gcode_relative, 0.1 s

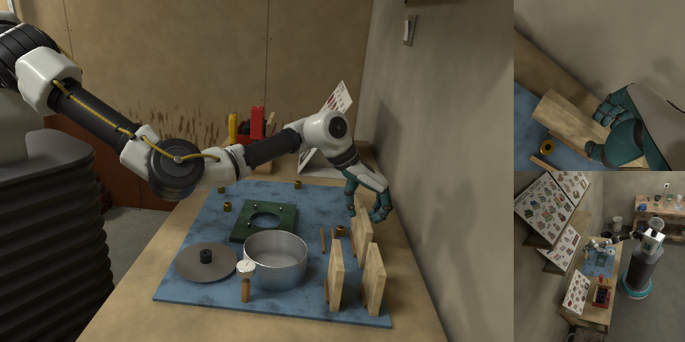R 475 -676 99, 0 0 -100, 58 -81 0, 29, tips 15 25 125, 21 69 126, 4 69 125, -13 70 122, -28 71 109. Base. Camera -240 -931 505, 72 57 -40, 63 -78 3

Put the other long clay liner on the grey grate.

G4 P0
